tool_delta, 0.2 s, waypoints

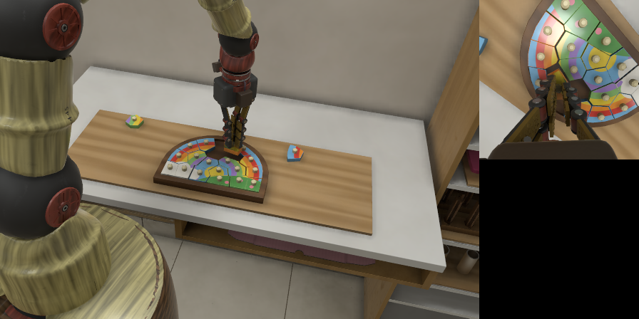R 21 713 872, 0 100 0, -83 0 -55, 8. Base. Camera 792, 4 67 75, 100 -5 0

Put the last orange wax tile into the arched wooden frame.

R500500500500500500492 B500500500
